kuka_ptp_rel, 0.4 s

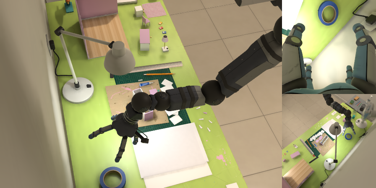R joints 2 33 70 0 -78 5, 585 -19 235, 42 -1 -91, 90 -12 42, 150, tips 0 -86 147, 86 0 147, 0 101 138, -101 0 138. Torso joints 526. Base. Camera 665 673 1499, -15 -57 -81, -97 26 0

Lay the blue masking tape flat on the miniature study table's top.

PTP_REL {A1 -1.12, A2 -1.28, A3 -0.53, A4 1.32, A5 5.88, A6 15.09}
